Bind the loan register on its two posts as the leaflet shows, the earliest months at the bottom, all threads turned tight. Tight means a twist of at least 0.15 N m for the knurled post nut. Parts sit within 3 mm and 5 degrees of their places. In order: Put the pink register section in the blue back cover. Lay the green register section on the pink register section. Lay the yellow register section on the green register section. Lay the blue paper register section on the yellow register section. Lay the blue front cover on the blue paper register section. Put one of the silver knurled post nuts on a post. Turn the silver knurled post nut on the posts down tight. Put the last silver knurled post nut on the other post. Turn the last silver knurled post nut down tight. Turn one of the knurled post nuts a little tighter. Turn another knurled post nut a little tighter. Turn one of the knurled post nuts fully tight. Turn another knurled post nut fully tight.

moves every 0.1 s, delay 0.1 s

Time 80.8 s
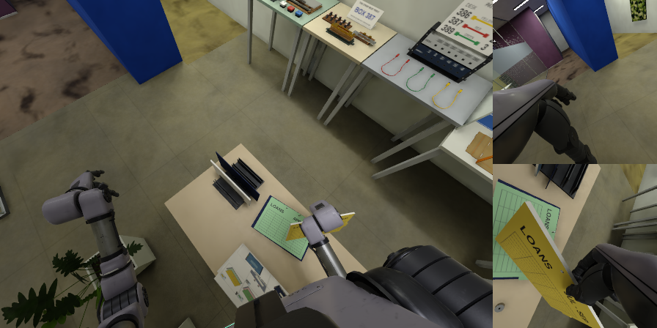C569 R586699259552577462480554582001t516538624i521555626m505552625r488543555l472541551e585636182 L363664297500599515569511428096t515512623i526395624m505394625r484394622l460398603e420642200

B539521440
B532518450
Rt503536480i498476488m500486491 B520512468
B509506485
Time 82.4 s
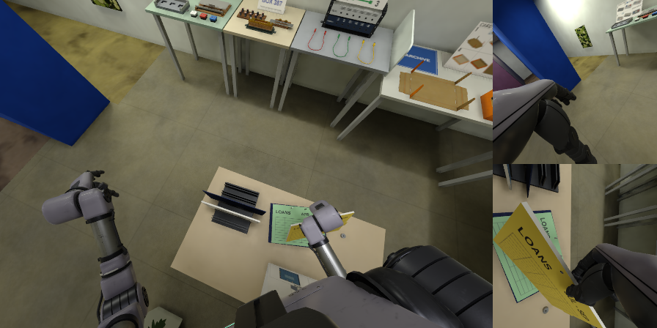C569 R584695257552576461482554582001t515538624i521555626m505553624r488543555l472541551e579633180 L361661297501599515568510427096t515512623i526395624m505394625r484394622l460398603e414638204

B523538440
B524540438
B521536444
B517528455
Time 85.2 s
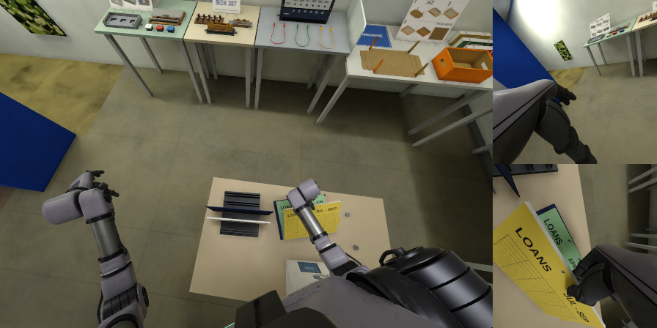C568 R585724278555559440487576563001t514538624i521554626m505554625r488543555l472541551e578653218 L363665292500599515570511429096t515512623i526395624m505394625r484394622l460398603e420643200

R497530524487500499500
R498528520488500500500
R498524515491500499500
R498519510494500499500t505535482i498476487m500483490
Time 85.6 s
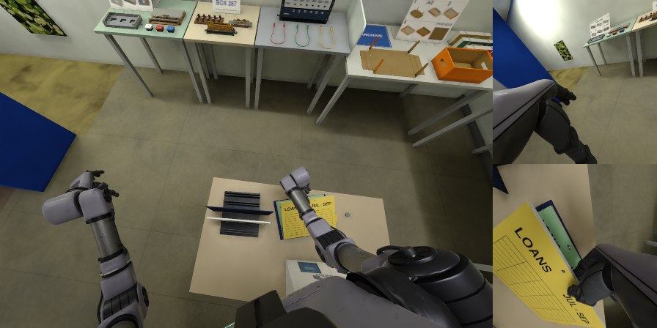C568 R584735285555547431488586550000t514539624i521554626m505554626r488543555l472541551e572654235 L363665292500599515570511429096t515512623i526395624m505394625r484394622l460398603e420643200

R498512506496500500500
R499506503
R500502501
hold
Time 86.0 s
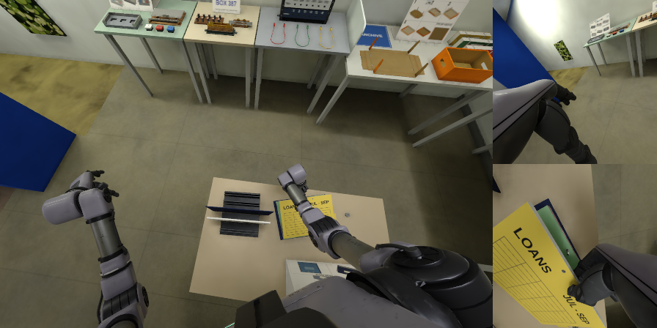C568 R584739287555543429489589545000t514539624i521554626m505555626r488543555l472541551e567652245 L363665292500599515570511429096t515512623i526395624m505394625r484394622l460398603e420643200

hold
Rt506534482
hold
R500500499
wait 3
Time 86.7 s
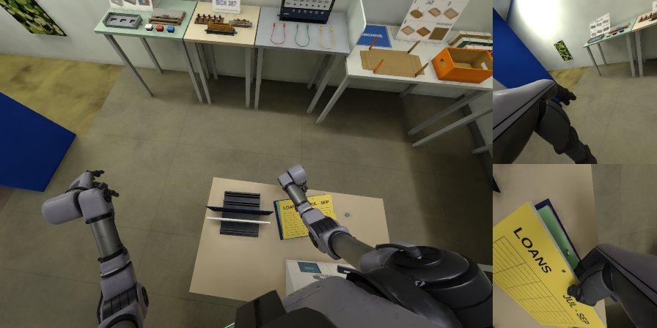C568 R584739287556543429489588545000t514539624i521554625m505555626r488543555l472541551e568653245 L363665292500599515570511429096t515512623i526395624m505394625r484394622l460398603e420643200

R500502500501499502500
R500505501503498504500
R500508502504498506500
R500510503505498508500t507534482m500482488
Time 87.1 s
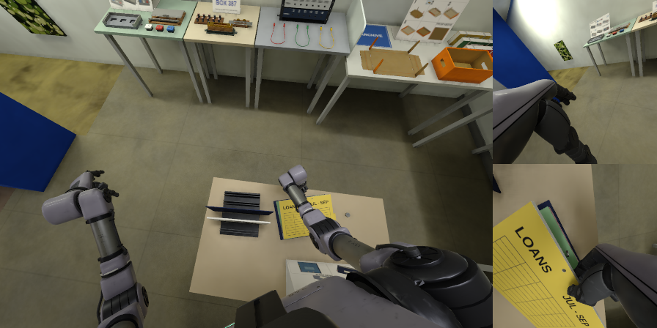C568 R584740288555547431485587547000t514539624i521554626m505555626r488543555l472541551e568653244 L363665292500599515570511429096t515512623i526395624m505394625r484394622l460398603e420643200

R500511503506498509500
R500511502506498509500t507533483i498474487m500481488
R500511502505499508500
R500510502505499507500
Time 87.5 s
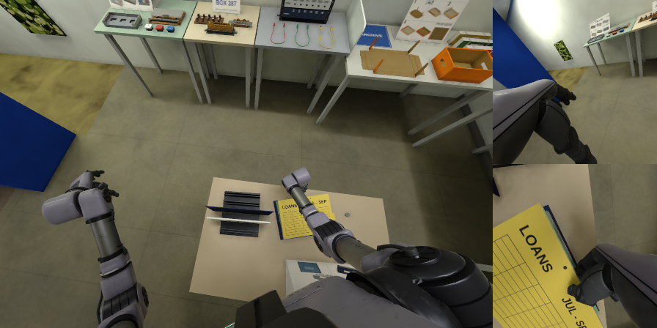C568 R584746289551559437473581553001t514540623i521556626m505556626r488543555l472541551e572653242 L363665292500599515570511429096t515512623i526395624m505394625r484394622l460398603e420643200

R500508501505499506500
R500505500504499505500t507533484i498474488
hold
hold
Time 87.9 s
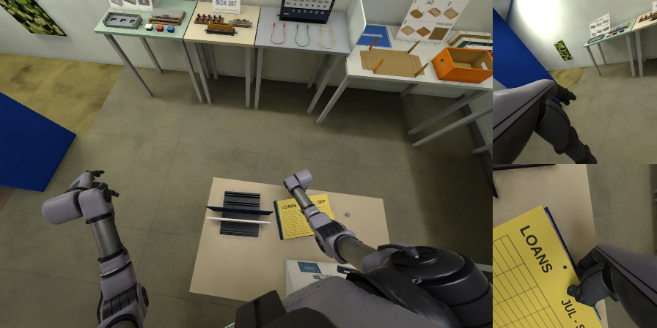C568 R583748289548562438469578555002t515539624i521557626m505555626r488543555l472541551e573653242 L363665292500599515570511429096t515512623i526395624m505394625r484394622l460398603e420643200

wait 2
R500502500i498473487
R500502501502500502500
R501502501502501503500
R501502501502501503500
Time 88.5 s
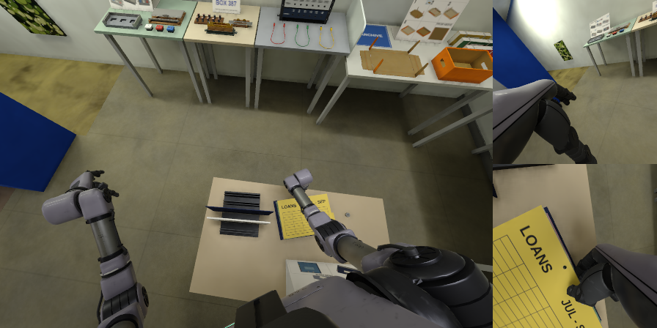C568 R583748290548562438470578554002t515539624i521557626m505555626r488543555l472541551e573653243 L363665292500599515570511429096t515512623i526395624m505394625r484394622l460398603e420643200

R500503501501500502500
R499504501
R499506501500500502500i498472486m500480487
R500506501499500502500
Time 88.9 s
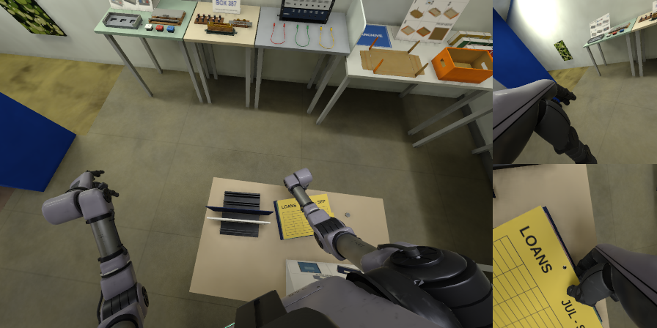C568 R584749290548561436470579553002t515539624i521557626m505555626r488543555l472541551e572652244 L363665292500599515570511429096t515512623i526395624m505394625r484394622l460398603e420643200

R500506501
R500504500501500502500
Ri498474487
R500502500
